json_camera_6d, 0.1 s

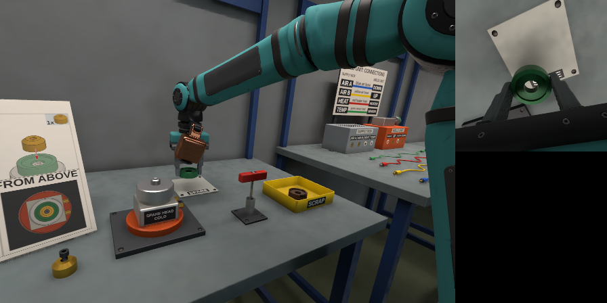R -122 61 700, -7 97 24, 93 -3 37, 57. Camera 306, 7 -97 -24
{"arm": {"position": [-0.122, 0.061, 0.700], "rotation": [-0.367, -0.246, 0.897, 0.928, -0.026, 0.372], "gripper": 0.057}}

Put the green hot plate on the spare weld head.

{"arm": {"position": [-0.129, 0.026, 0.638], "rotation": [-0.431, -0.243, 0.869, 0.900, -0.045, 0.433], "gripper": 0.047}}
